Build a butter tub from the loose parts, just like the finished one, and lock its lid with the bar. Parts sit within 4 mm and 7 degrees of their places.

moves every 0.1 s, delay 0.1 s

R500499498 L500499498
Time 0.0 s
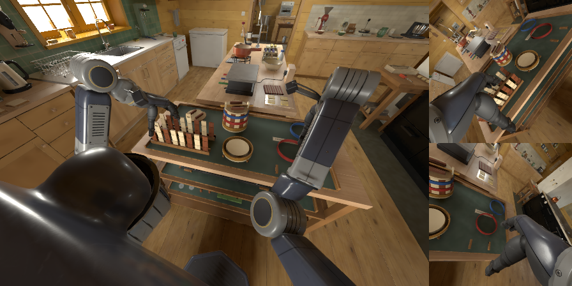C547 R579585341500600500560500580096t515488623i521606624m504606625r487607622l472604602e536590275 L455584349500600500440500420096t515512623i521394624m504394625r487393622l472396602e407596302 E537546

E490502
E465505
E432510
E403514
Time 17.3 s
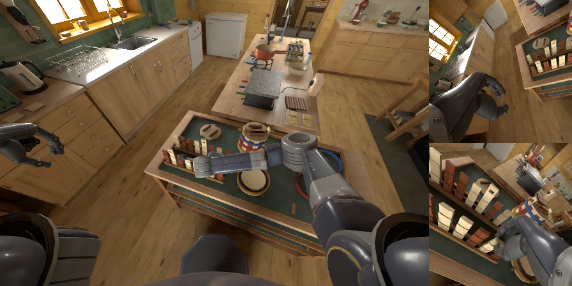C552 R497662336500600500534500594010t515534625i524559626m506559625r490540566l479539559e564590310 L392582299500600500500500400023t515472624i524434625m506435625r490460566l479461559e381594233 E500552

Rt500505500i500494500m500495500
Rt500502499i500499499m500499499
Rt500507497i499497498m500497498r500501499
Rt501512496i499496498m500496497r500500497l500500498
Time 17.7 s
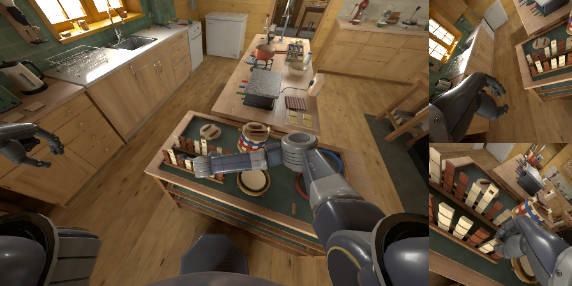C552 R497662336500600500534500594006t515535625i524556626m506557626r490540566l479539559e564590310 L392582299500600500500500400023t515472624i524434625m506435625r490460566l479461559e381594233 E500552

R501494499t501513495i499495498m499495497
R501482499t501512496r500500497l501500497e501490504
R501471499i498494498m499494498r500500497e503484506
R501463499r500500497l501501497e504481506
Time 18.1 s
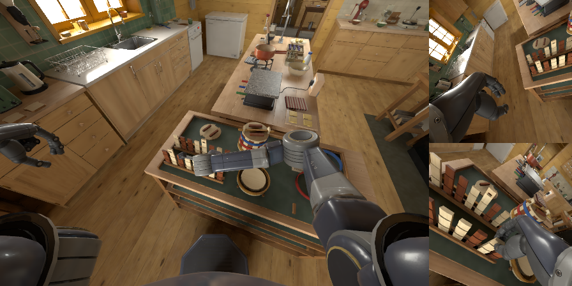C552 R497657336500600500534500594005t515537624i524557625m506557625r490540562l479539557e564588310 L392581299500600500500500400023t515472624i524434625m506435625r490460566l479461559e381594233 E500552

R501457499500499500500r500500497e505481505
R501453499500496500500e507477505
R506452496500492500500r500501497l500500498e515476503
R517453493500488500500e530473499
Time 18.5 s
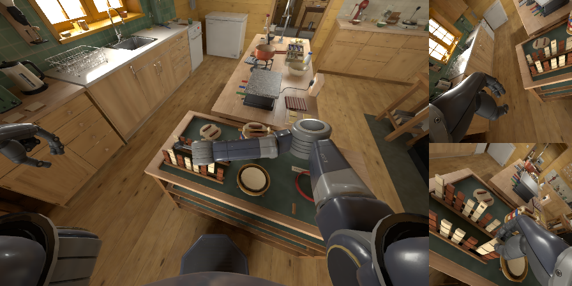C552 R497638336500600501530499595004t515537624i523557625m506556626r490540559l479540554e567579313 L392582299500600500500500400023t515472624i524434625m506435625r490460566l479461559e382595233 E500552

R532463488500485500500e544476491
R546481482500485500500t501511497r499501499l500501499e560486479
R555495479500486500500e567492467
R557500478499487500500e570492456
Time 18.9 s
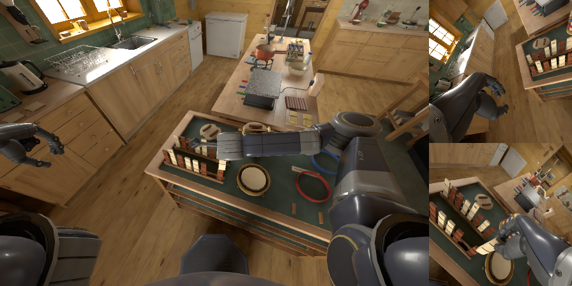C552 R513626331500600501509499600005t515537624i523557625m506556625r490541557l479540552e585570308 L392582299500600500500500400023t515472624i524434625m506435625r490460566l479461559e382595233 E500552

R557500478499487500500r500501499l500501499e568489444
R556500478500487500500e564482432
R556500478500487500500e556478420
R557500478500487500500r500502499e544472409
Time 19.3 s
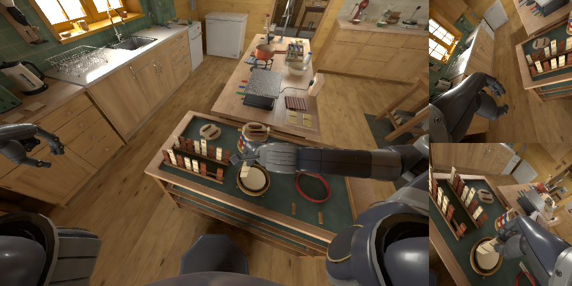C552 R536626321500600501489499599005t515537624i523557625m506556626r490542556l478541551e614565285 L392582299500600500500500400023t515472624i524434625m506435625r490460566l479461559e381595233 E500552

R556503479500486500500
R553510480500485500500
R542522485500486500500
R522536493500487500500
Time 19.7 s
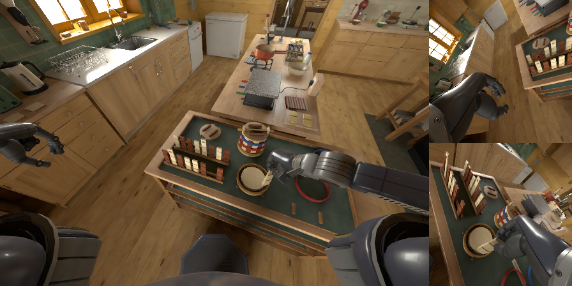C552 R559629313500600500468500595005t515537624i523557625m506556626r490543556l478541551e627551247 L392581299500600500500500400023t515472624i524434625m506435625r490460566l479461559e381594234 E500552

R506542498500490500500
R501538500500494500500
R500530500
R500524499
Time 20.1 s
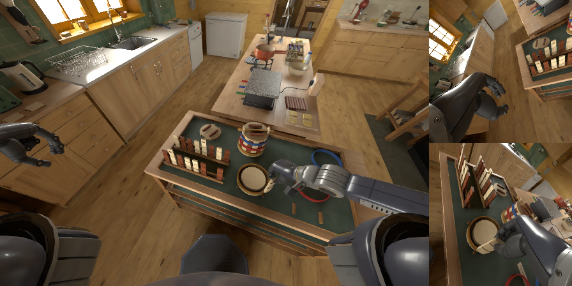C552 R563646312500600500457500590005t515537624i523557625m506556626r490543556l478541551e628558242 L392581299500600500500500400023t515472624i524434625m506435625r490460566l479461559e381594233 E500552

R500517498
R500508498
hold
hold
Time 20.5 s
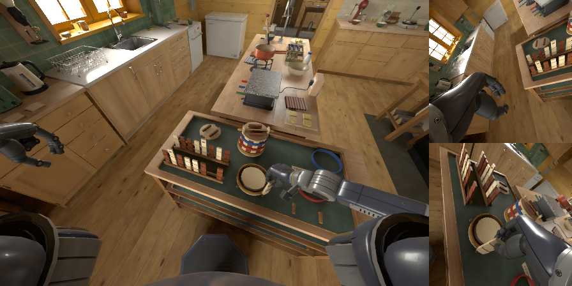C552 R563652312500600500457500590005t515537624i523557625m506556626r490543556l478541551e628566242 L392581299500600500500500400023t515472624i524434625m506435625r490460566l479461559e381594233 E500552

hold
hold
hold
hold
hold
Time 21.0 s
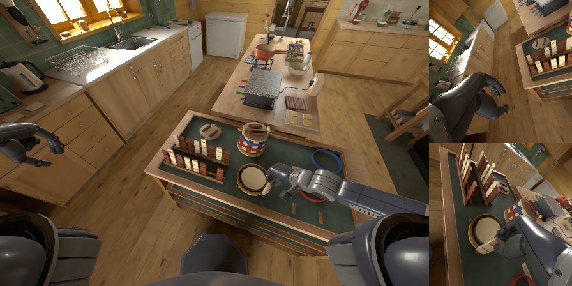C552 R563652312500600500457500590005t515537624i523557625m506556626r490543556l478541551e628567242 L392581299500600500500500400023t515472624i524434625m506435625r490460566l479461559e381594233 E500552

hold
hold
R500499501505498502500
R500498502509496504500
R499500502508497504500
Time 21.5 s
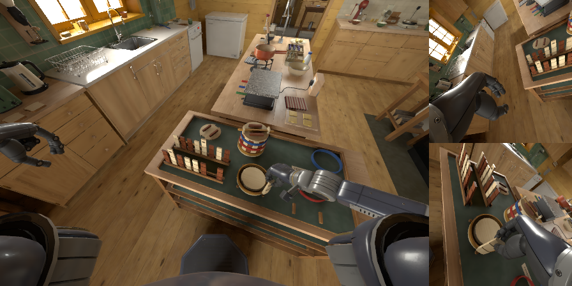C552 R563652313499600503456497590005t515537624i523557625m506556626r490543556l478541551e628567240 L392581299500600500500500400023t515472624i524434625m506435625r490460566l479461559e381594233 E500552

R498502503506499502500
R499503502503500501500
R500503500502500501500
R500504499
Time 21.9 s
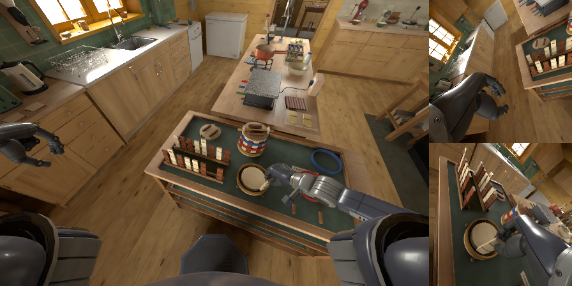C552 R562652315495599512454487588005t515537624i523557625m506556626r490543556l478541551e627572235 L392581300500600500500500400023t515472624i524434625m506435625r490460566l479461559e381594234 E500552

R501503498
R502502496499500500500
R502502495
R500505500497500498500
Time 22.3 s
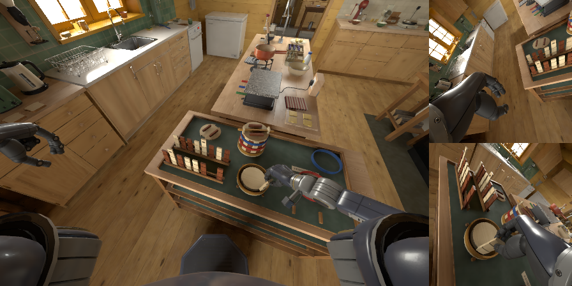C552 R562654314494599512454486588005t515537624i523557625m506556626r490543556l478541551e627573234 L392581300500600500500500400023t515472624i524434625m506435625r490460566l479461559e381594233 E500552

R497508505495500497500
R496510507494500497500
R497509507495500498500
R498506504497500499500
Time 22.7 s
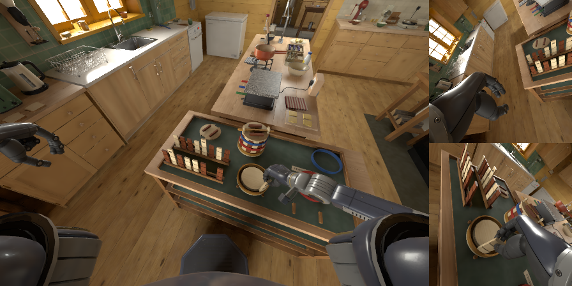C552 R562657315498600506453494588005t515537624i523557625m506556626r490543556l478541551e627573241 L392581300500600500500500400023t515472624i524434625m506435625r490460566l479461559e381594233 E500552

R499503500
hold
hold
hold
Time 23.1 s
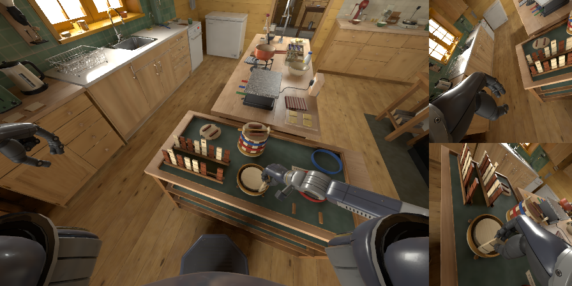C552 R561659316499600503453497588005t515537624i523557625m506556626r490543556l478541551e627574245 L392581299500600500500500400023t515472624i524434625m506435625r490460566l479461559e381594233 E500552

hold
Rt500511496m500494497
hold
hold
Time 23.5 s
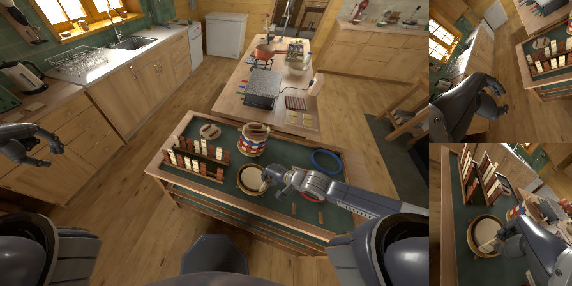C552 R561659316499600503453497588005t515537624i523557625m506556626r490543556l478541551e627574245 L392581300500600500500500400023t515472624i524434625m506435625r490460566l479461559e381594233 E500552

R500500499
hold
hold
hold
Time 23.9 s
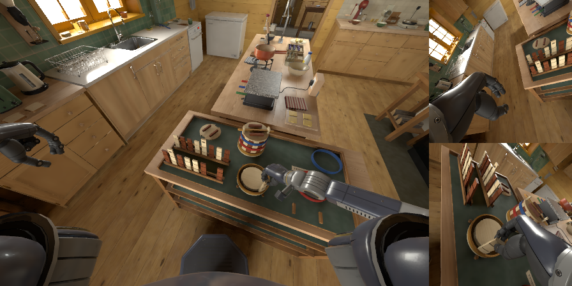C552 R561659317499600503453496588005t515537624i523556625m506556625r490543556l478541551e627574245 L392581299500600500500500400023t515472624i524434625m506435625r490460566l479461559e381594233 E500552

Rt500506498i500497499m500497498
Rt500500501i500499500m500499500
Rt500499500i500502500m500502500
R500497499t500498500i500503500m500503500
R500487499500501500500t500497499i500504500m500504500e502487503
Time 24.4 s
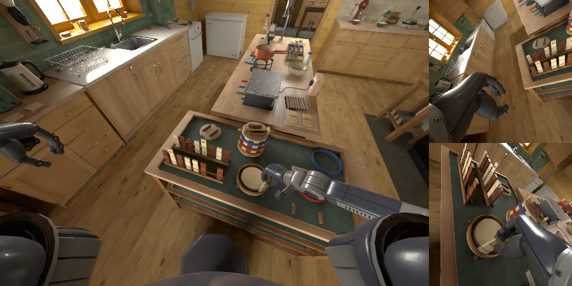C552 R561659317499600503453497588008t514535625i523557626m506557626r490543556l478541551e627574245 L392581299500600500500500400023t515472624i524434625m506435625r490460566l479461559e381594233 E500552

R496477500500503500500t500493500i500508500m500508500r500499502l500499501e502486503
R479479505499510500500r500496504l501497503
R460486511499518500500r500499505l500498505
R448492515500523500500r500499503l500499503
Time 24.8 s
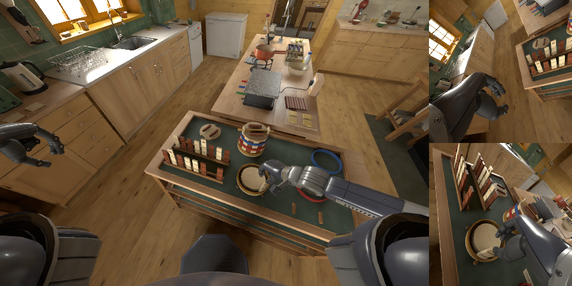C552 R555652318499600502463497593021t514529625i523565625m506565625r490541558l479539553e626575246 L392581299500600500500500400023t515472624i524434625m506435625r490460566l479461559e381594233 E500552

R444496518500524500500t501500500r500501505l500500502e453575549
R443498518499523500500l500501503e443561557
R444499516499521500500e433553549
R449500513500520499500r500500502e426549531
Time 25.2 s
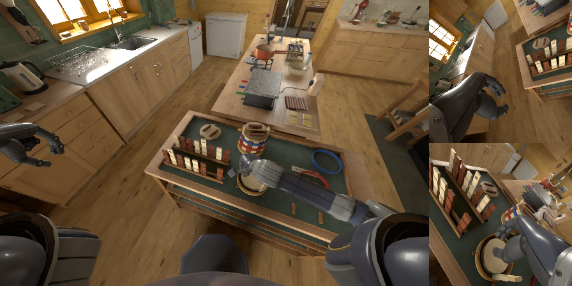C552 R531650326499600501496499600023t515528625i523566625m506566625r490541564l478539557e608606264 L392581300500600500500500400023t515472624i524434625m506435625r490460566l479461559e381594233 E500552

R455501511500518499500l501500501e428538520
R461503509499517500500r500499501e440520522
R469513507500516500500l501500501e456508521
R478523505500515500500r500499501l500499501e469504513
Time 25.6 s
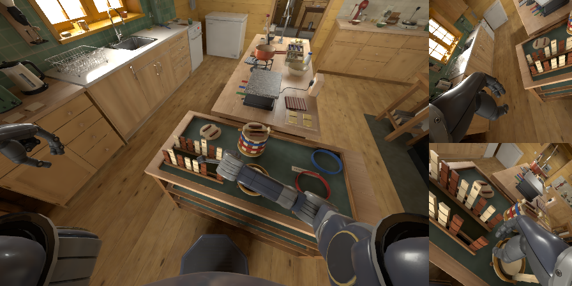C552 R512651331500600500524500597023t515528625i523566625m506566625r490541565l479540559e579622276 L392582299500600500500500400023t515472624i524434625m506435625r490460566l479461559e382595233 E500552

R490526503500510500500e483504502
R498522500e495504495
R501513498e501503495
hold
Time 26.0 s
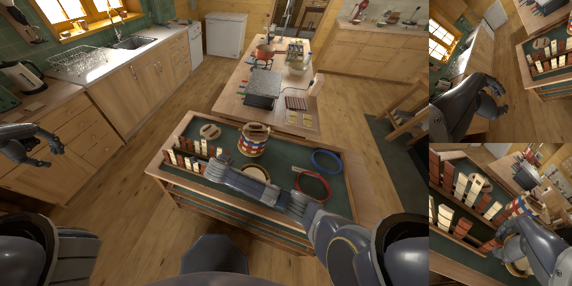C552 R508662332500600500535500594023t515528625i523566625m506566625r490540566l478539559e571624278 L392582299500600500500500400023t515472624i524434625m506435625r490460566l479461559e382594233 E500552

hold
R500499500
hold
hold
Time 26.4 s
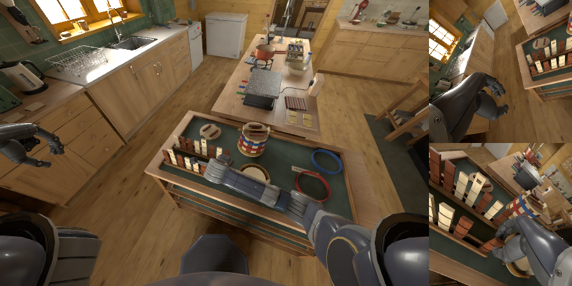C552 R508662332500600500535500594023t515528625i523566625m506566625r490540566l478539559e571624278 L392582299500600500500500400023t515472624i524434625m506435625r490460566l479461559e381594233 E500552

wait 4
R502500499
hold
hold
hold
Rt500506500i500495500m500495500
hold
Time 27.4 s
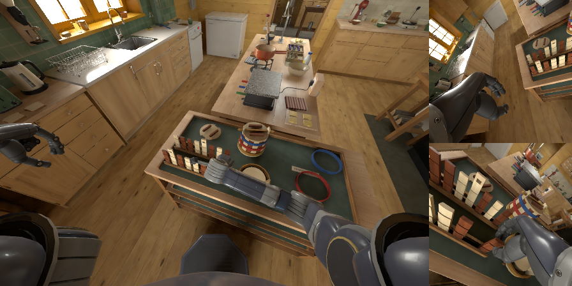C552 R508662332500600500535500594023t515528625i523566625m506566625r490540566l478539559e571624277 L392582299500600500500500400023t515472624i524434625m506435625r490460566l479461559e381594233 E500552

R501499499t500506500i500495500m500495500
Rt500505500i500494500m500494500
Rt500505500i500495500m500495500
Rt500505500i500494500m500494500
